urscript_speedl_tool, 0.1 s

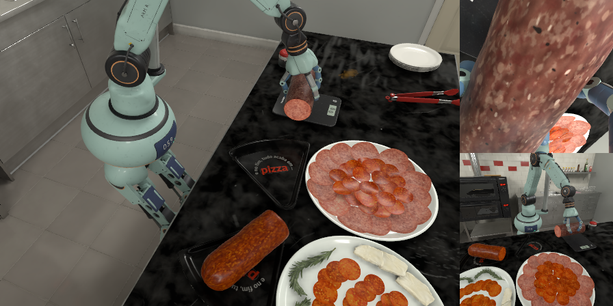R 246 618 872, 34 94 -7, 90 -35 -27, 83, tips 0 -70 145, 32 24 146, -30 25 146. Camera 733, -1 72 70, 100 1 0

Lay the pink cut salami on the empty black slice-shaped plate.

speedl(in_tool([-0.222, -0.025, -0.032, 0.05, 0.23, -0.39]), a=5)
rq_move(134)
set_thumb([0.000, 0.000, 0.000])
set_index([0.000, 0.000, 0.000])
set_middle([0.000, 0.000, 0.000])
